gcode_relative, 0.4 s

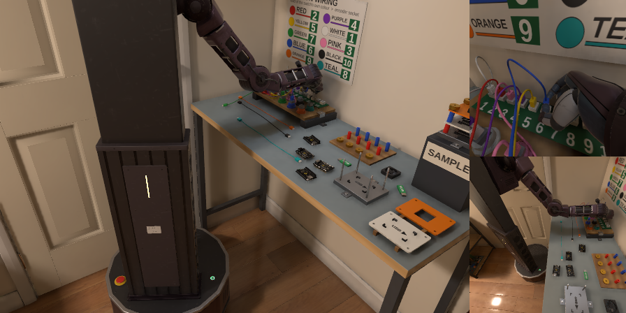R 392 -603 875, 57 30 -76, 50 -87 3, 3, tips 14 27 90, 15 48 92, 5 38 53, -9 37 46, -19 35 43. Base. Camera -1058 -228 1446, 85 -4 -53, -4 -100 1

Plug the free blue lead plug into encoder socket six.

G91 G1 X-0.3 Y-0.4 Z-3.7 A1.1 B-0.5 C-3.0 S0.0
